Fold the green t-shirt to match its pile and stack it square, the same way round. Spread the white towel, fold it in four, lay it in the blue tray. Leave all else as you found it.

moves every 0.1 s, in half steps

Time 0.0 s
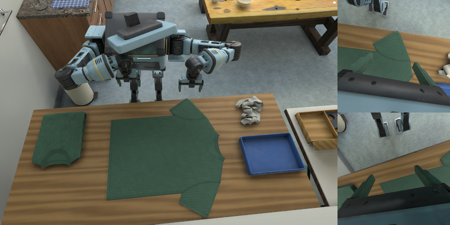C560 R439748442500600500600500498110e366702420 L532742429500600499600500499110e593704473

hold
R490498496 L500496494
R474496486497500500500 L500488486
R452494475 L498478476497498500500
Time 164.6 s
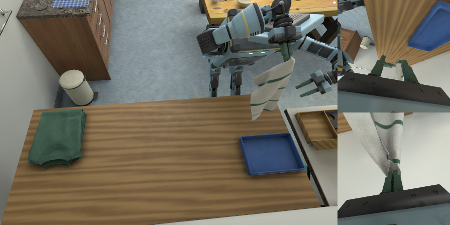C560 R617642390510543410599500511003e547661443 L677717409430571492511500401045e761712467

hold
hold
hold
hold
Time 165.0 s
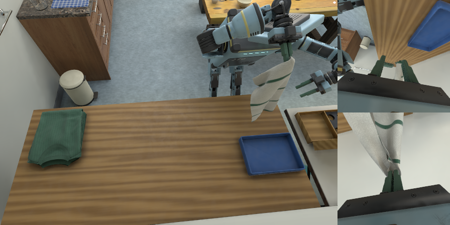C560 R617642390510543410599500511003e547661443 L677717409430571492511500401045e761712467

hold
hold
hold
hold
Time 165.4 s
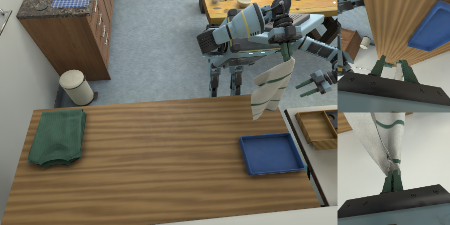C560 R617642390510543410599500511003e547661443 L677717409430571492511500401045e761712467

hold
hold
hold
hold
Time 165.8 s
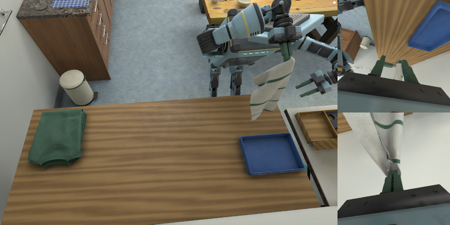C560 R617642390510543410599500511003e547661443 L677717409430571492511500401045e761712467

hold
hold
hold
B500499500
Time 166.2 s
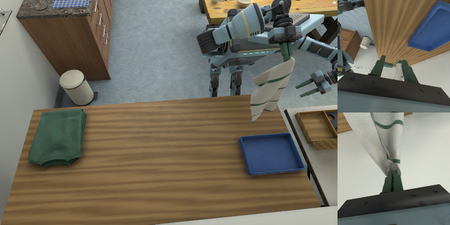C560 R617642390510543410599500511003e547661443 L677717409430571492511500401045e761712467

B500497500
B500495500
B500492500
B500489500
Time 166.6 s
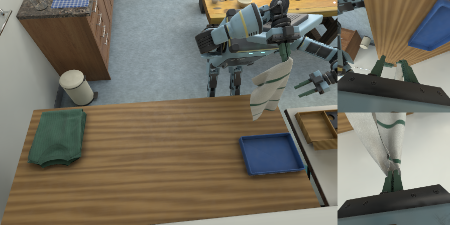C560 R614642390510543410599500511003e545661442 L675717409430571492511500401045e759712467

B500486500
B500484500
B501482500
B501480499
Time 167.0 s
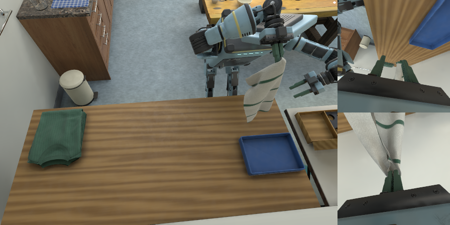C560 R608642389510543410599500511003e538661441 L668717408430571492511500401045e752712466

B500477499
B500475500
B500473500
B500471500
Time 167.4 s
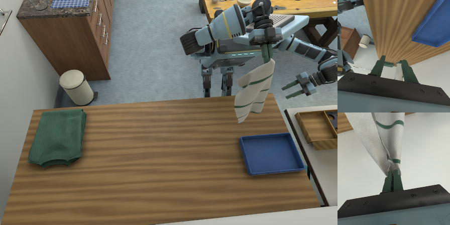C560 R597642388510543410599500511003e527661440 L657717407430571493511500401045e741712464

B501470500
B501468500
B500466499
B500465499
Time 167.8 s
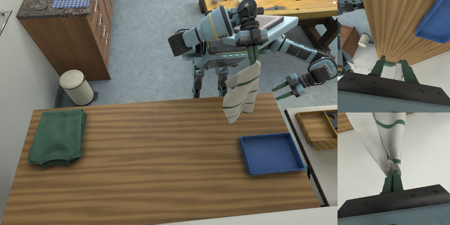C560 R582642385509543410599500510003e513661438 L643717405430571493511500401045e726712462

B501464500
B501464500
B501463500
B500462499
